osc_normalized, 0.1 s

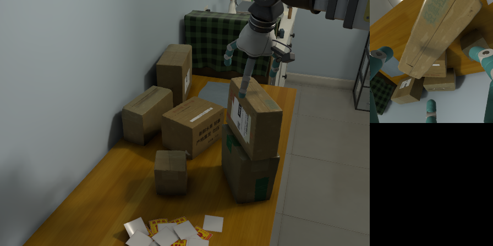R 527 -239 365, 17 -28 -95, 85 53 0, 123, tips 0 -70 147, 60 34 147, -60 35 147. Camera 403 592 724, 29 -80 -52, -94 -33 -1

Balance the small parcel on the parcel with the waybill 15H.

[0.040, 0.008, -0.006, -0.005, 0.013, 0.014, -0.91, 0.000, -0.020, 0.000, 0.020, 0.007, 0.000, -0.020, 0.007, 0.000]
